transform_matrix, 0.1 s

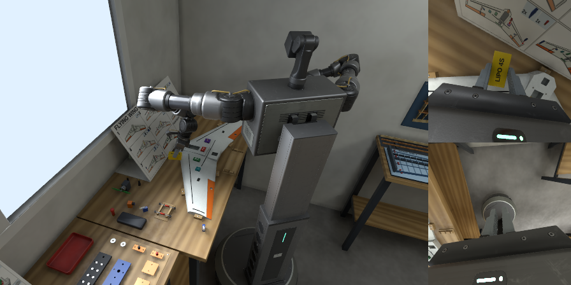R 402 -285 172, 0 0 -100, -37 -93 0, 12. L 338 466 102, 11 34 -93, 96 -29 0, 35. Base. Camera -838 576 1116, 75 -21 -62, -24 -97 4
right matrix: 0.930 -0.366 0.002 0.402 -0.366 -0.930 -0.002 -0.285 0.002 0.001 -1.000 0.172; gripper: 0.012
left matrix: 0.267 0.958 0.107 0.338 0.894 -0.288 0.342 0.466 0.358 0.004 -0.934 0.102; gripper: 0.035
base: 0.000 0.000 0.000

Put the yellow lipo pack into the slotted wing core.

right matrix: 0.930 -0.366 0.002 0.402 -0.366 -0.930 -0.001 -0.286 0.002 0.000 -1.000 0.171
left matrix: 0.344 0.929 0.136 0.376 0.868 -0.370 0.332 0.422 0.358 0.004 -0.934 0.103; gripper: 0.000
